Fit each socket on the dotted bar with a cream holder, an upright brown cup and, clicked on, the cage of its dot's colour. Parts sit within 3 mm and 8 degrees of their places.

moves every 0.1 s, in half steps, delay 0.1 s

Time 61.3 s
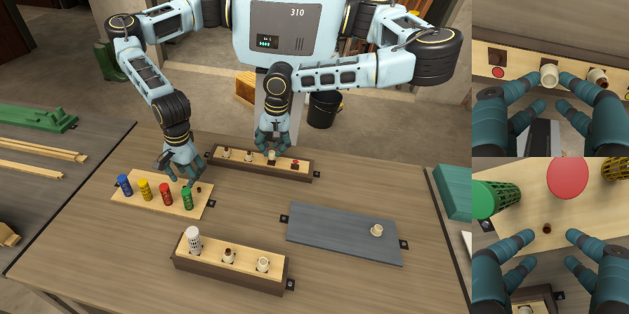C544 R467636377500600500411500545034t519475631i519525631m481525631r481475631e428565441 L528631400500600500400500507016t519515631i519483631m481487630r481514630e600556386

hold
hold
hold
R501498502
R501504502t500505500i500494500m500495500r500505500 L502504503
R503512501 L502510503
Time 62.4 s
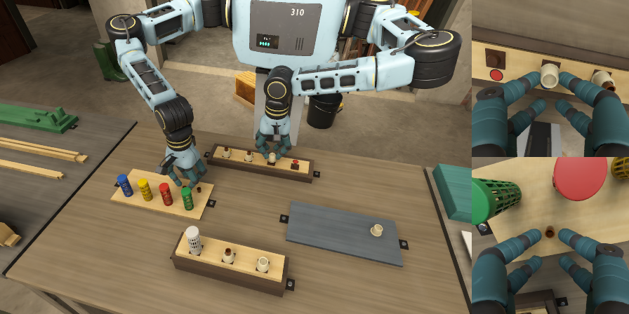C544 R468641377500600500411500545015t519484631i519515631m481517631r481483631e429565440 L528635400500600500400500507016t519515631i519483631m481487630r481514630e600558386

R501506502t500505500i500495500m500495500r500505500 L501514502
R501502502t500505500m500495500r500505500 L501512502
Rt500502499i500496498m500497499r500503499 L501510502
R501498502t500501499
R501494502
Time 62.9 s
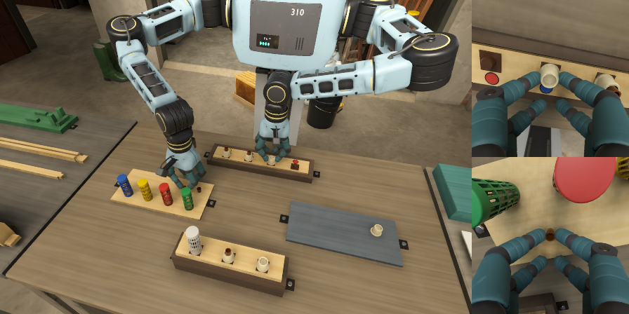C544 R468641377500600500411500545009t519487631i519512631m481511631r481489631e429566440 L528637400500600500400500507016t519515631i519483631m481487630r481514630e600559386

R501484502
R503470501
R501468502
R501476502
hold
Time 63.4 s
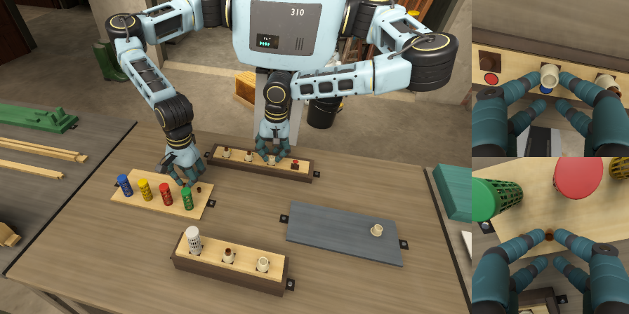C544 R468637377500600499411500545009t519486631i519512631m481511630r481489630e428564441 L528637400500600500400500507016t519515631i519483631m481487630r481514630e600559386

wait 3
Lt500499500i500503499
L503498501t500499500i500499500
L503496501t500502500i500498500m500498500r500502500
R504496502 L503494501t500504500i500496500m500495500r500505500
R508486505 L501486502t500512500i500490500m500488501r500511501
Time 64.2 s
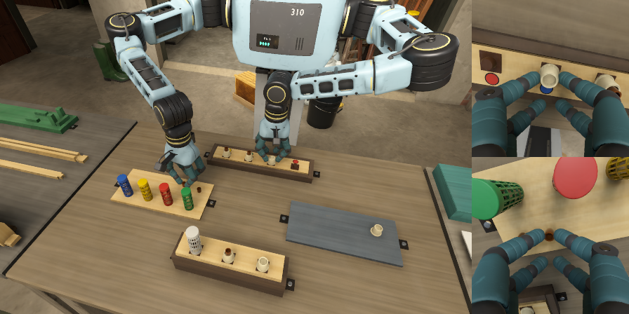C544 R468637377500600500411500545009t519486631i519512631m481511630r481489630e428564441 L528637400500600500400500507020t519517631i519481631m481486630r481515630e600559386

R518472508 L504478500t500512500m500487501r500512501
R549458520 L520468486t500508500
R586452533 L539462468m500494500
R625454547 L568464439r500503500
R652462557 L594472415m500498500
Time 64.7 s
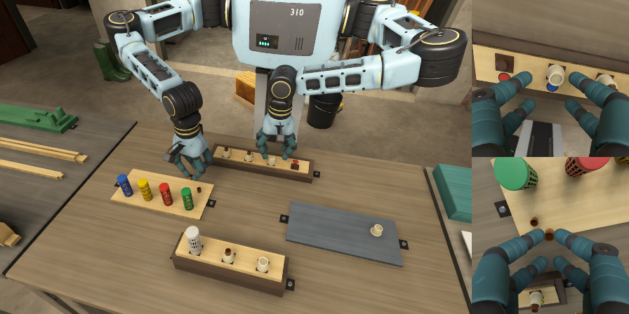C544 R478630380500600499411501545009t519486631i519512631m481511630r481489630e430562439 L532631396500600500400500507040t519528631i519472631m481473631r481527631e606556387

R666474562 L613482396
R671482566 L624490388e610490537
R672490568t500502499i500498500 L627494384e600490541
R670494567 L627498384
R655498562 L627498384
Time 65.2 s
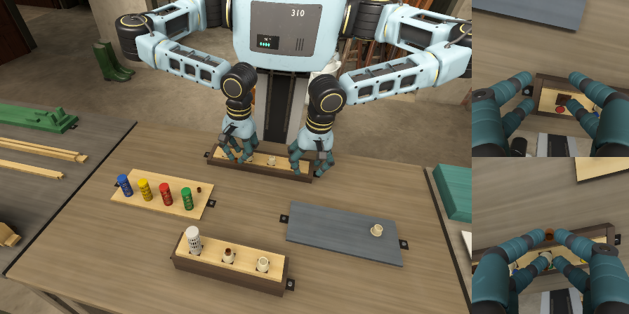C544 R510627392499600499411500545009t519487631i519512631m481511630r481489630e443562427 L555629375499600500400499507040t519528631i519471631m481472631r481528631e627554394

R636502554 L628502383
R603508541 L627504384
R568512529 L623510386
R536510518 L610516398
R515506510 L594524415
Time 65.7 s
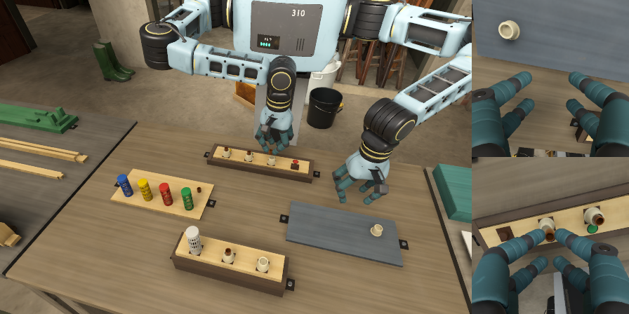C544 R530628400500600499411500545009t519487631i519512632m481511630r481489630e457563420 L579630353499600501400499507040t519528631i519471631m481472631r481528631e636556399

L565528441
L540528462
L519520482
L508512493
hold
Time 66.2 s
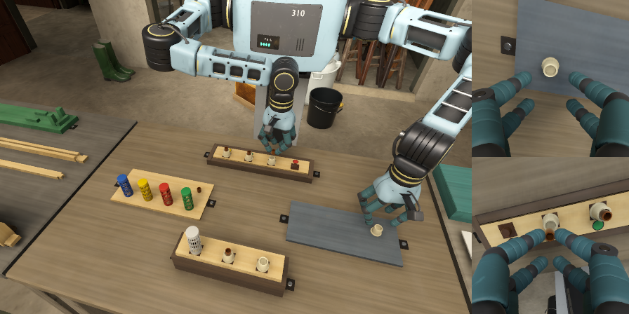C544 R531628400500600500411500545009t519487631i519512632m481511630r481489630e457564420 L588635344500600500400500507040t519528631i519471631m481472631r481528631e637559399

hold
Ri500496499
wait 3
R497500502 L497496502
L495496503
hold
R497500502
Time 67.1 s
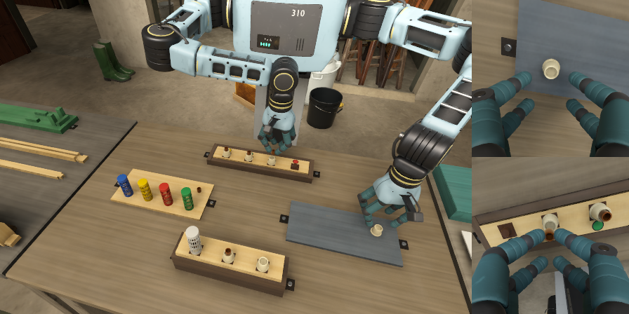C544 R530628400500600500411500545009t519487631i519512632m481511630r481489630e457564420 L587635344500600500400500507040t519528631i519471631m481472631r481528631e637559399

hold
hold
R497506502 L499510503t500487500i500513500m500512500r500488500e492498495
R497514502 L499520503
R496518500 L499530503t500487500i500513500m500512500r500488500
R498520501 L499532503m500506500r500495500
